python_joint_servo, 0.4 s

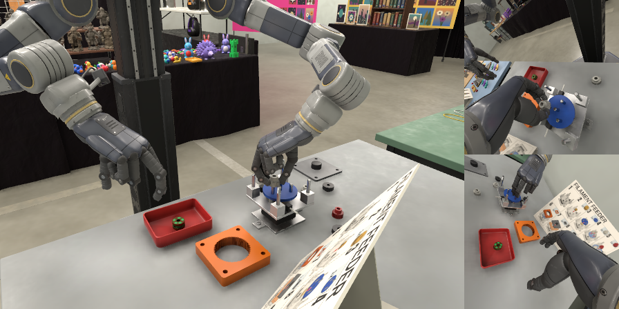R joints 77 57 -87 110 69 -68 -16, 440 -219 167, 0 0 -100, 73 69 0, 86, tips 15 -4 124, 24 97 126, 6 98 126, -10 40 66, -21 39 60. L joints 22 70 -85 57 107 -87 -98, 486 70 115, 0 0 -100, 64 77 0, 15, tips 16 -32 124, 23 -63 125, 7 -62 126, -10 -42 56, -22 -42 51. Torso joints 641. Base. Camera 955 -346 472, -75 49 -44, 55 84 0
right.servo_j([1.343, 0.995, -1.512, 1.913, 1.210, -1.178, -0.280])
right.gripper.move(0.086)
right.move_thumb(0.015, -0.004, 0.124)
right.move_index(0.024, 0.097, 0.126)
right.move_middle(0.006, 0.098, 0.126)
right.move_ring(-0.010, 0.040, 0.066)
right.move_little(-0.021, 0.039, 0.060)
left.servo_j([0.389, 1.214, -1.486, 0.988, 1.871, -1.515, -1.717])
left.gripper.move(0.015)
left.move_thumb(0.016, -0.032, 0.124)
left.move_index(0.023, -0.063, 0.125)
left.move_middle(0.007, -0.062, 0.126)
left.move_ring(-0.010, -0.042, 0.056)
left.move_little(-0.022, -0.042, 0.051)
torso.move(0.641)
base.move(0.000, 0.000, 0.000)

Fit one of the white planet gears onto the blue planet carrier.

right.servo_j([1.341, 0.995, -1.512, 1.912, 1.210, -1.178, -0.280])
right.gripper.move(0.087)
right.move_little(-0.022, 0.039, 0.060)
left.servo_j([0.383, 1.198, -1.489, 0.971, 1.860, -1.506, -1.733])
left.gripper.move(0.001)
left.move_thumb(0.016, -0.042, 0.122)
left.move_index(0.023, -0.058, 0.124)
left.move_middle(0.006, -0.056, 0.123)
left.move_ring(-0.011, -0.042, 0.056)
left.move_little(-0.021, -0.041, 0.051)
